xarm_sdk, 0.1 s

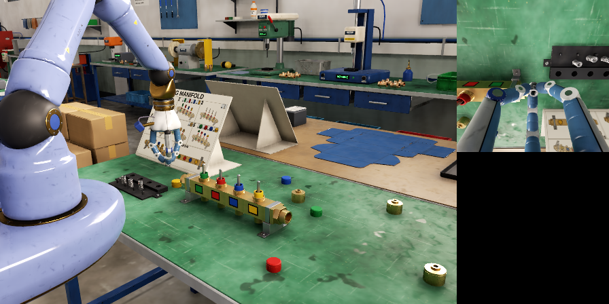R 493 177 131, 0 1 -100, 51 86 1, 10, tips 0 -12 146, 13 7 146, -10 5 146. Base. Camera -203 -758 506, 68 67 -30, 69 -72 -3
arm.set_servo_cartesian([493.0, 176.6, 131.2, 179.7, -0.1, 149.6])
arm.set_gripper_position(58)
arm.move_thumb(0.0, -12.4, 145.9)
arm.move_index(13.1, 7.1, 145.8)
arm.move_middle(-10.0, 5.1, 145.9)
base.move(0.0, 0.0, 0.0)

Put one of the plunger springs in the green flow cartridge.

arm.set_servo_cartesian([513.2, 131.4, 156.9, 180.0, -0.1, 149.6])
arm.set_gripper_position(0)
arm.move_thumb(0.0, -2.5, 140.8)
arm.move_index(-0.2, -0.2, 137.8)
arm.move_middle(2.7, -0.8, 139.1)
base.move(-0.1, 0.1, 0.0)
